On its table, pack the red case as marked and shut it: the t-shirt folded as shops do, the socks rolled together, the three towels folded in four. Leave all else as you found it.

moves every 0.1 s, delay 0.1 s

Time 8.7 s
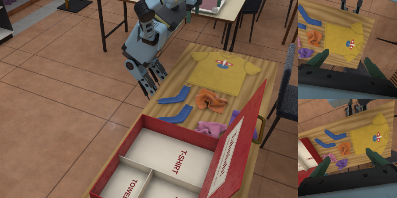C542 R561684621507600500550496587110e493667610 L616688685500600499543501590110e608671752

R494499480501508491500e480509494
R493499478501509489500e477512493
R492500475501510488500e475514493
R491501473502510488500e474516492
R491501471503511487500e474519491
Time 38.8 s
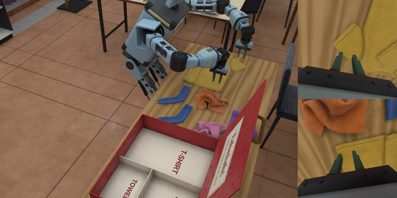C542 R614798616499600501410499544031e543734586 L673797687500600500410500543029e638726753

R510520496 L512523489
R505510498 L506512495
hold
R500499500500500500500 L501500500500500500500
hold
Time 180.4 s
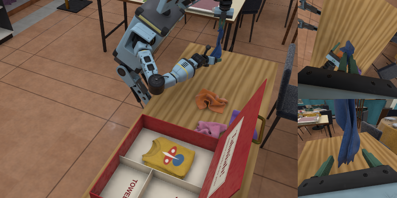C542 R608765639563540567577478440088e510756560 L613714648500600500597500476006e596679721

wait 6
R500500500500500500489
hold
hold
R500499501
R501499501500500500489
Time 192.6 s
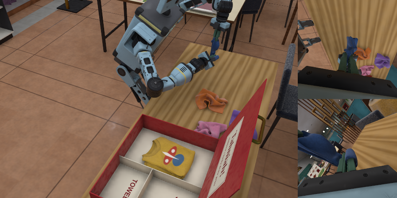C542 R611762642572515568547562437004e507763562 L605732643487599492569503427006e607690724

R499498499505502495500 L495498493505502496500
R499498499504502496500 L496498495504502497500
L497499497503502498500
R500500501501500499500
R500500501
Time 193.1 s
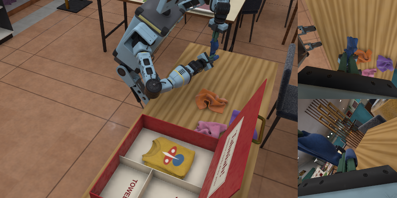C542 R611761641574505567549564440004e505766562 L603731640492600501566506425006e602688715

hold
hold
Re501492497
R500500500e502484494
Re503480493
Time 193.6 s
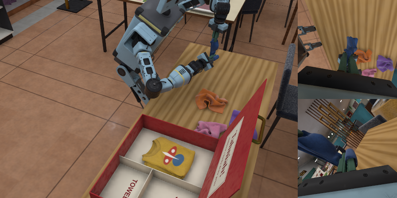C542 R611761641574505567549564441004e505765562 L603731640492600501566506425006e602688715

Re503479493
R500500500e503480494
Re503482496
R500500500
hold
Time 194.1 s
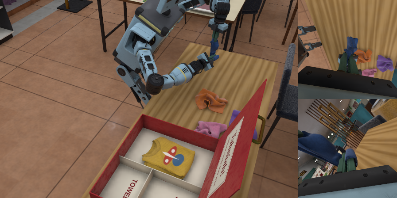C542 R611761641574505567550564441004e507754559 L603731640492600501566506425006e602688715

hold
hold
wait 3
R500500501497500497500 L500500500
R499500501494500494500 L500501501
R499500500492500493500 L501502501
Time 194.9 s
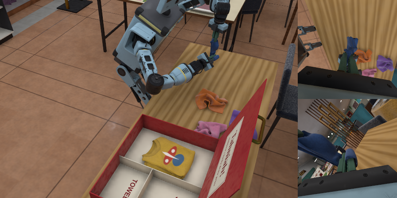C542 R611761641574505567551562440004e507754559 L603732640492600501566506425006e602688715

R500499500490499492500 L501502501
R500499501490499491500e502490498 L501502501
R500500501489499490500 L501503501
R499500501486498488500e500498500 L501503500
R499501501485499488500 L501503500
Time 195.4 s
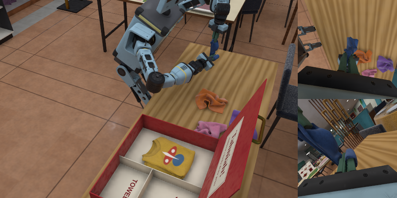C542 R611761641574504567560541431004e508750558 L604733640492600501566506425006e602689716

R500500501485499487500 L501503500
R500500501486499487500 L501503500
R500500500485499487500 L501503501
R499501500485499488500 L500503502
R499500500486499488500 L499502503
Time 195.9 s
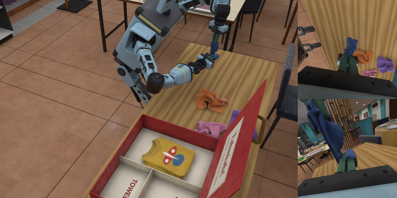C542 R611761642574504567567506426004e507752558 L604735641492600501566506425006e603689716

R499500501486498488500 L499502503
R500501501485498488500 L500503503
R500501500485499487500 L500504503
R500501500486499487500 L500504502
R500500500486499488500 L499503502
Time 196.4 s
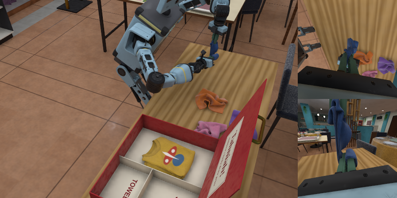C542 R610761642574505568566470431004e508751558 L604737642492600501566506426006e604690718

R500500501486499488500 L500503502
R499501501486499488500 L501504502
R500501500486499488500 L500504501
R500501500486499488500 L500504501
R500500500486499488500 L501504501
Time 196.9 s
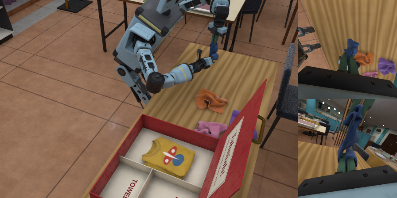C542 R611761642574505568556439444004e508752558 L604739643492600501566506425006e605690719

R500500500486499488500 L502504501
R500501500486499488500 L502503500
R500501500486499488500 L501503500
R500501500486499488500 L501503500
R499501500485499487500 L502503500
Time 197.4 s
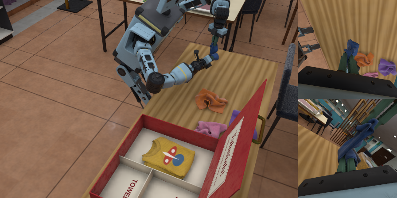C542 R611761642574505567539415464004e508752558 L605741643492600501566506425006e606691720

R500501500485499487500 L503504499
R500501500486499488500 L503503499
R500500500486499488500 L502503499
R500500500486499488500 L502503499
R500501500487499489500 L502502500
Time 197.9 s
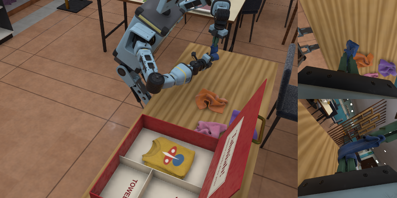C542 R611761641574505567517402489004e507752558 L606743643492600501566506425006e607692719

R500501500489499491500 L501500501
R500500500492499493500e500504501 L499499502
hold
R500501500498500499500
hold
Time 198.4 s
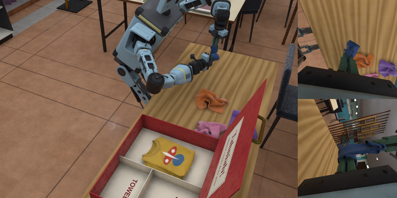C542 R611761642574504568502400505004e507753559 L606744644492600501566506426006e607693720

hold
hold
hold
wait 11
R499500499497500497500 L500500501
R499500499493499494500 L500500502
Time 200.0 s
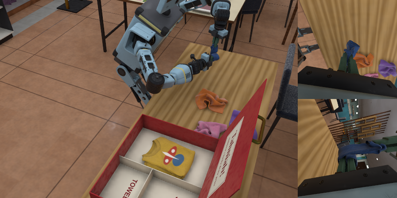C542 R611761641574505567501400506004e507752558 L606744644492600501566506425006e607692720

R500500499489499491500 L500501502
R501500500487499488500 L499502502
R500501500486499487500 L499502502
R500501500485499487500e499505501 L499502502
R500501499485499488500 L499503502
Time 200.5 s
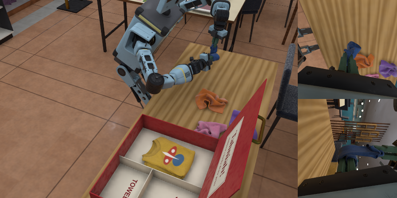C542 R611761641574505567481406527004e507753559 L606745645492600501566506425006e607693721

R500501500485499488500 L499503501
R500501500485499487500 L500503501
R500501500485499487500e498512503 L500503501
R500501500486499488500 L501503500
R500501500486498488500e497518505 L501503500
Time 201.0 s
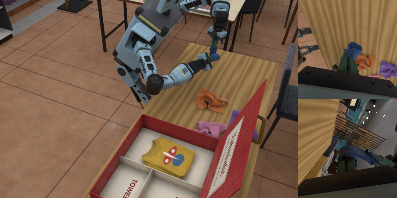C542 R611761641574505567459424550004e507755559 L605747645492600501566506426006e608693722

R500501500485498487500e496522506 L501504499
R500501500486499487500e497520506 L501504499
R500500501487499489500 L501503499
R500500501489499491500 L501502499
R500501500491500493500e503478493 L502502499
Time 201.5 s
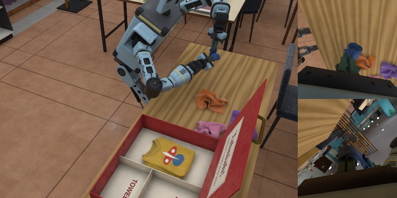C542 R611761641574505567444449565003e505764561 L606749645492600501566506425006e609694721

R500501499492501493500e507459489 L502503498
R500500498491500492500e508453490 L501502498
R499501499491498492500 L501502499
R500501498489499491500e500492498 L502502499
R500501500487498489500e499506501 L503503497
